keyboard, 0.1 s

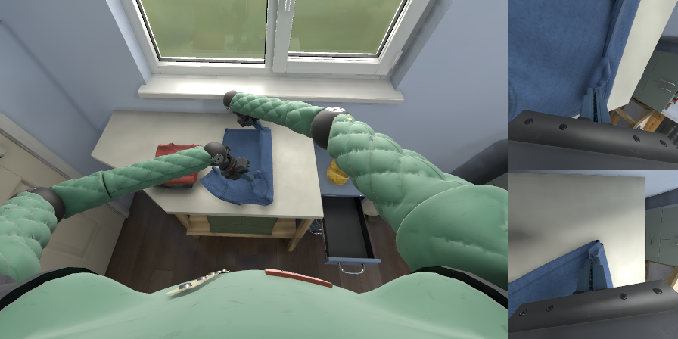R 36 819 758, 61 80 -3, 79 -61 -4, 3. L -14 802 459, 60 80 -3, 80 -60 -3, 3. Base. Head 0 57. Camera 1637, 0 85 53, 100 0 0

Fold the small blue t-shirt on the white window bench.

R> a2 f3 l1 x3 L> a8 f7 w1 x2
